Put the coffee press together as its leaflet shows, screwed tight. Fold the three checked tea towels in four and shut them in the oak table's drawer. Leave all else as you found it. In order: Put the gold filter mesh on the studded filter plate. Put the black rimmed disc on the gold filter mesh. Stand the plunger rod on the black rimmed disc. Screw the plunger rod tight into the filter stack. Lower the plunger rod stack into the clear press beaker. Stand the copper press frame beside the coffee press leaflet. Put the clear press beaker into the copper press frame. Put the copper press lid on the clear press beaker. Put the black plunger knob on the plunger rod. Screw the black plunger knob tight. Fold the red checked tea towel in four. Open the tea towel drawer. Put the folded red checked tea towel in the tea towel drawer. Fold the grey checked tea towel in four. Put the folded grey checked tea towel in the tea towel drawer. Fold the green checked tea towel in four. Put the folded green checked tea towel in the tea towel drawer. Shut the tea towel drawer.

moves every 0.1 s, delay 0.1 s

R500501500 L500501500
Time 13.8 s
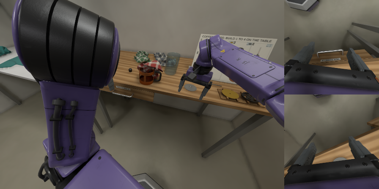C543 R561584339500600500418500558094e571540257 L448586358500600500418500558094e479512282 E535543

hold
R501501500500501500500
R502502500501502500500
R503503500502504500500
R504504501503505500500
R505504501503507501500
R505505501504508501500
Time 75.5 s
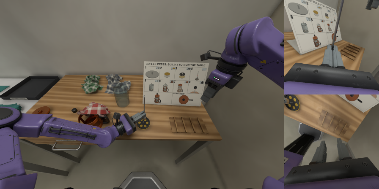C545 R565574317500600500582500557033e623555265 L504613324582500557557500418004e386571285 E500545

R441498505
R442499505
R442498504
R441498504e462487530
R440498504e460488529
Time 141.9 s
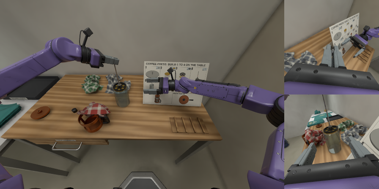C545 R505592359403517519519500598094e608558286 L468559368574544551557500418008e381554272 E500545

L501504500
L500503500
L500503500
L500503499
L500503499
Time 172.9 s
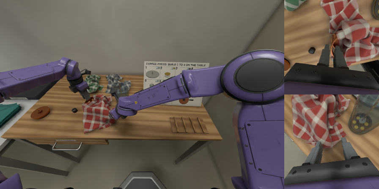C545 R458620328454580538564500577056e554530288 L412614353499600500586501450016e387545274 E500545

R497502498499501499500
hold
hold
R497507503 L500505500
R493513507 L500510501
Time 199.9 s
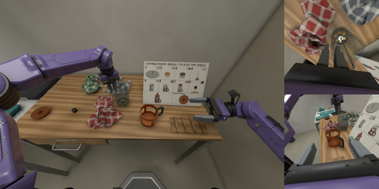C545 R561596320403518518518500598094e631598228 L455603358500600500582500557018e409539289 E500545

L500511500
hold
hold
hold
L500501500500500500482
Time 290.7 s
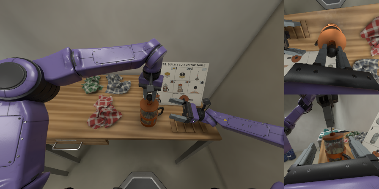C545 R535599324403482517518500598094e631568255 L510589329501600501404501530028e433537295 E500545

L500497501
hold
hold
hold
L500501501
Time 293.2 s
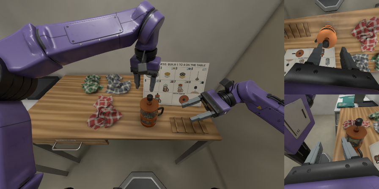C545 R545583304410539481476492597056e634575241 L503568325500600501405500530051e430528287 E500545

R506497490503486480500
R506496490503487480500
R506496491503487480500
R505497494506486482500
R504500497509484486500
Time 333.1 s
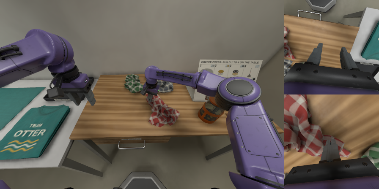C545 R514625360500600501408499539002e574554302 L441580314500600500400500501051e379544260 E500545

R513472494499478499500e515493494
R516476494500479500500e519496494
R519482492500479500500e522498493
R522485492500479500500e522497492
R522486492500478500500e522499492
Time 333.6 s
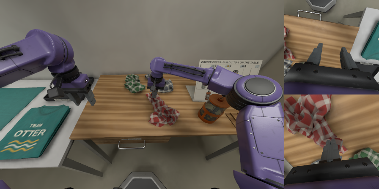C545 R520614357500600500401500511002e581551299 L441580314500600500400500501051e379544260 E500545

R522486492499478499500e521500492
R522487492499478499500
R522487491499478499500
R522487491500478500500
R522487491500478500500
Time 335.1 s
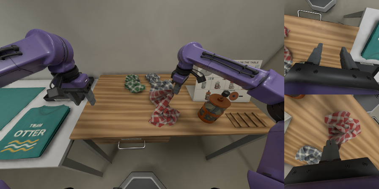C545 R549595346500600501437501423002e606552286 L441580314500600500400500501051e379544260 E500545

hold
hold
hold
hold
hold
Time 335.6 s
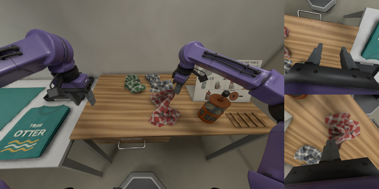C545 R549595346500600500438500422002e606552286 L441580314500600500400500501051e379544260 E500545

L512508512500506500540
L524514524500513500540
L534520534500518500537
L537521537500519500500
L537521537500519500500e528503540
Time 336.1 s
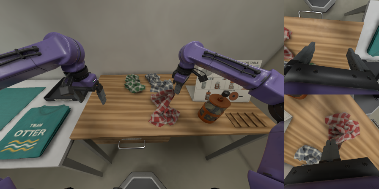C545 R549595346500600500438500422002e606552286 L447583321500600500401500512094e384542268 E500545

L536521536501520499500
L535521536501520499500
L535521537501520499500
L536521537501519500500
L537521537501519500500e536515534
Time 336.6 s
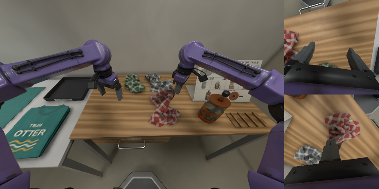C545 R549594346500600500438500422002e606552286 L462592336500600499408500540093e397544284 E500545

L537521537501519500500e538518532
L536521537501519499500
L536521537501519499500
L536521537501519499500
L536521536501519500500
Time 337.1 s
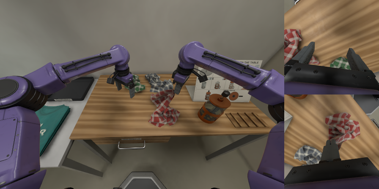C545 R549595346500600500438500422002e606552286 L478600352500600499423501564093e415551298 E500545

L534520534501518500500
L524514524502513500500e534518511
L512508513502507499500
hold
hold
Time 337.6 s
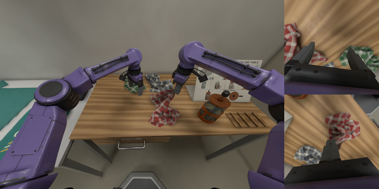C545 R549595346500600500438500422002e605552285 L490607364499600499440500580093e431559304 E500545

hold
L501500500500500500500
hold
R498495500501499501500 L498499498502501497500
R493484499502497503500 L494497493505504491500
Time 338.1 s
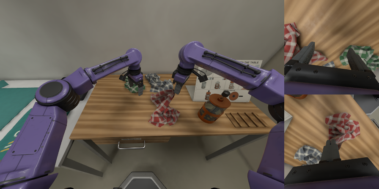C545 R549595346500600500438500422002e606552286 L490607364500600500440500580093e432559304 E500545

R489473498503496505500 L491493488508507486500
R486467497504495506500 L489491484509508483500
R485466497504495506500e498492498 L489490483510509482500
R486467498504495506500e497493499 L489491484510509482500
R487467499504495506500e496493499 L490491484510509482500
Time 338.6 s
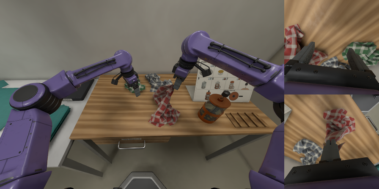C545 R545584346494600504442500418002e606549285 L487604360519598510447502585093e413560300 E500545

R487467499504495506500e496492498 L490491484509508482500
R487467498504495507500 L489490483509508482500
R487467498504495507500 L489489483510508483500
R487467498504495506500 L491491484509509482500
R487467498504495506500 L494494486506509482500e471524476
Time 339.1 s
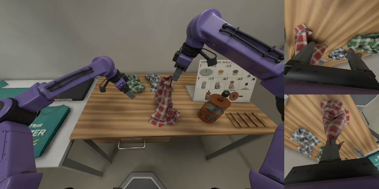C545 R539570345484598509448500414002e604546284 L482600353546587520459501591093e393568290 E500545

R487467498504495507500 L496497489504509481500
R488467498504495509500 L496498490504509481500
R490467499505495510500 L497498490504510481500
R490466498505495511500e500498499 L497497489504510481500
R491466498505495511500e499499500 L497497489504510481500
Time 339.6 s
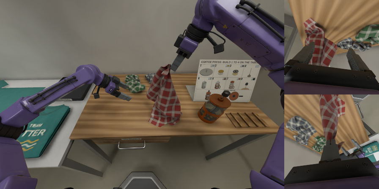C545 R534555344472595514455499411002e601541283 L480597347570569519472502596093e382577280 E500545

R490466498505495512500e499499501 L497497489504509480500
R490466498505495512500e498497500 L496497489504509480500
R490466498505495512500e497496500 L496497488504509481500
R490466497505495511500e496496500 L495496488504510481500
R490466498505495511500 L495496488504510481500
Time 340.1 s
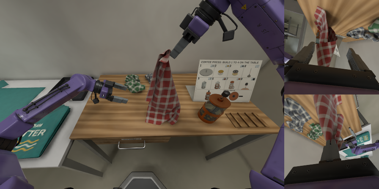C545 R530540343455588518462499408002e600540283 L478595343589545511487502599093e377585273 E500545

R490466498505495511500 L496497491503508484500
R490466498504495511500
R492472498504496510500 L499500498
R496483498
hold
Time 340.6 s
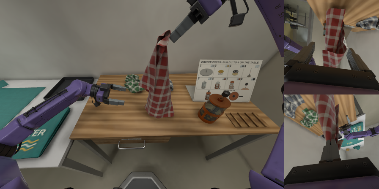C545 R526525342441578519468500405002e598538283 L477594339596527503497500600093e376590269 E500545

hold
hold
hold
hold
hold
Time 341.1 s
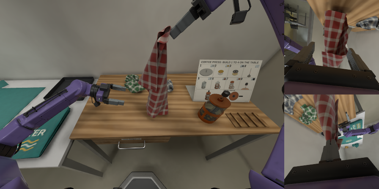C545 R525523342439576520469500405002e598538283 L477594339596527503497500600093e376590269 E500545

hold
hold
hold
hold
hold
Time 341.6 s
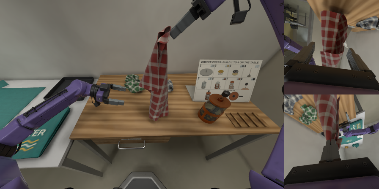C545 R525523342439576520469500405002e598538283 L477594339596527503497500600093e376590269 E500545

hold
hold
hold
hold
hold
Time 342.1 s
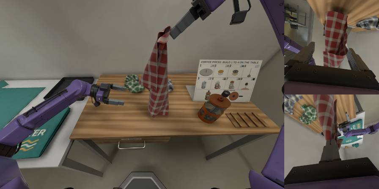C545 R525523342439576520469500405002e598538283 L477594339596527503497500600093e376590269 E500545

hold
hold
hold
hold
hold
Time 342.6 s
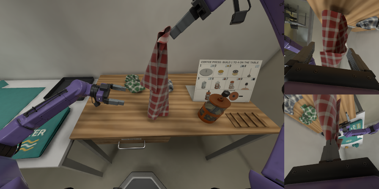C545 R525523342439576520469500405002e598538283 L477594339596527503497500600093e376590269 E500545

hold
hold
hold
hold
hold
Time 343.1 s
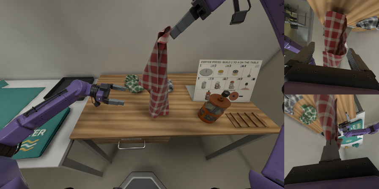C545 R525523342439576520469500405002e598538283 L477594339596527503497500600093e376590269 E500545

hold
hold
hold
hold
hold
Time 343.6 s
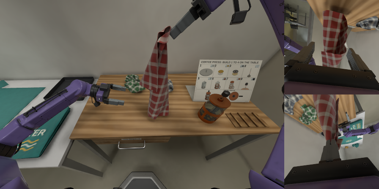C545 R525523342439576520469500405002e598538283 L477594339596527503497500600093e376590269 E500545

hold
hold
hold
hold
hold
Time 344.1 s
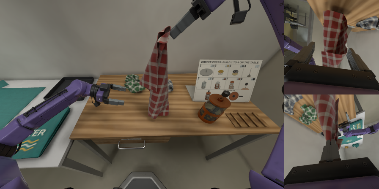C545 R525523342439576520469500405002e598538283 L477594339596527503497500600093e376590269 E500545

hold
hold
hold
hold
hold
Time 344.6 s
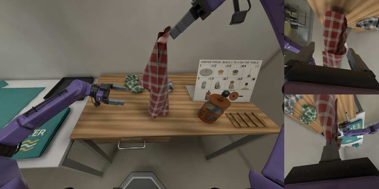C545 R525523342439576520469500405002e598538283 L477594339596527503497500600093e376590269 E500545

hold
hold
hold
hold
hold
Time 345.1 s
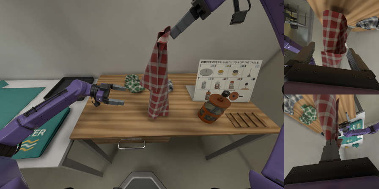C545 R525523342439576520469500405002e598538283 L477594339596527503497500600093e376590269 E500545

R500500500500501500500 L501501499500499499463
R499500500500507500500 L503497499500496499500
R499501499500513500500 L506493498500493499500
R499501498500518500500e508498492 L509489497500491500500
R499501497500520500500 L509489496500490500500
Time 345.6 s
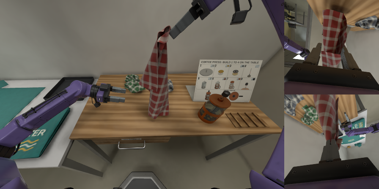C545 R525523342440577524463500407002e599537281 L478593339596526507493500600056e375589268 E500545

R500500498500521500500 L509489497500489500500
R499501499500520500500 L509489497501489499500
R499500499500520500500 L508489498501489499500
R500501498500520500500 L509488497501490499500
R500500498500521500500 L508489497500489500500
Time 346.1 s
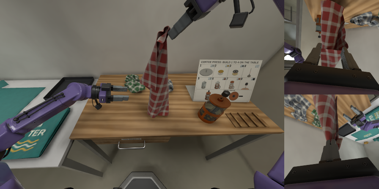C545 R524523342450577540437500422002e601535277 L482588338594525522477500597056e373586265 E500545

R499500499500521500500e498490492 L509489497500489500500
R499500499500521500500 L508489497500489500500e498491497
R498501500500520500500 L508489497500490499500
R499501499501520500500 L508489497500490499500
R499501499500520500500 L508489497500490499500
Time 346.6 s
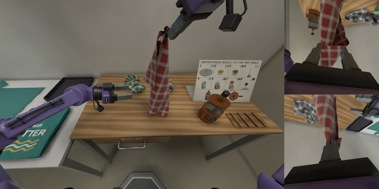C545 R524523341465577554416500446002e600530274 L485583337590525537462500593056e372582264 E500545

R499500498500520500500 L508489496501489500500
R499500499500520500500 L508489496501489500500
R499501499500519499500 L509489496500490500500
R499501500500518499500e485488494 L508488497500490499500
R499501500500518500500 L508489497500489499500
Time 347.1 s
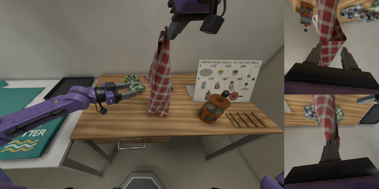C545 R524523341482577562404500472002e595524269 L489578335583524550448499586056e372577265 E500545

R499501501500517500500 L508488497500489499500
R499500500501517500500 L508488497500489499500e506494512
R499501500500517500500 L508488497500489499500
R499500499501517500500 L508489497500489499500
R499501499500517500500 L507489497500490499500
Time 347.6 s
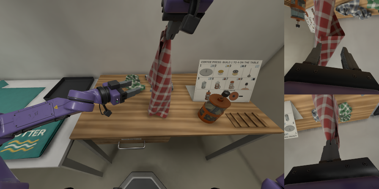C545 R523523341499577564400500498002e588518267 L492572334574523563435500576056e375575269 E500545

R499501499500517500500 L504492498501493499500
R499501499500516500500e480491497
R499500500500511500500
R499500500
hold
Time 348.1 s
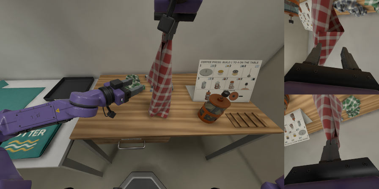C545 R523523341514577563402500522002e580514264 L494569333568522570428500570056e377574274 E500545

hold
L501501500
hold
hold
hold
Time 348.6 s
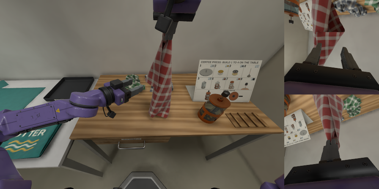C545 R523523341514577563403500523002e580514264 L494569333568522570429500570056e377574274 E500545

hold
hold
hold
hold
hold
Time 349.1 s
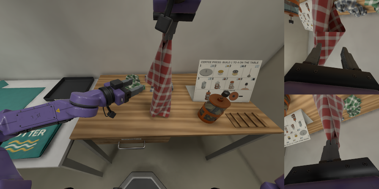C545 R523523341514577563403500523002e580514264 L494569333568522570429500570056e377574274 E500545

hold
hold
hold
hold
hold
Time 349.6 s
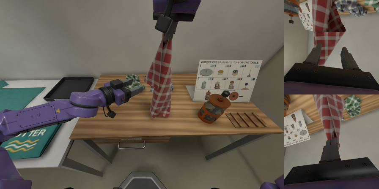C545 R523523341514577563403500523002e580514264 L494569333568522570429500570056e377574274 E500545

hold
hold
hold
R501496506
R502490512
R503486517
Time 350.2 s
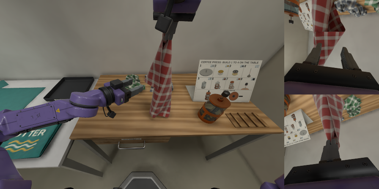C545 R523523341514577563403500523002e579514265 L494569333568522570429500570056e377574274 E500545

R503485518
R503485518
R503485518
R503484518
R503486517
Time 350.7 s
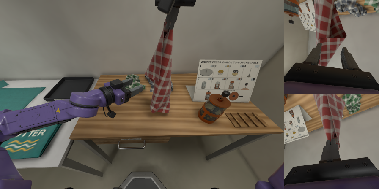C545 R524516349514577562403500523002e573514268 L494569333568522570428500570056e377574274 E500545

R502490512
hold
hold
hold
hold
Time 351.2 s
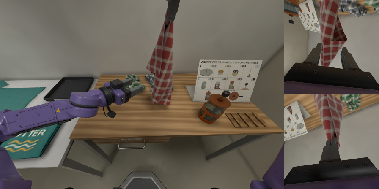C545 R525512354514577562403500523002e569515270 L494569333568522570429500570056e377574274 E500545

R500501500
hold
hold
hold
hold
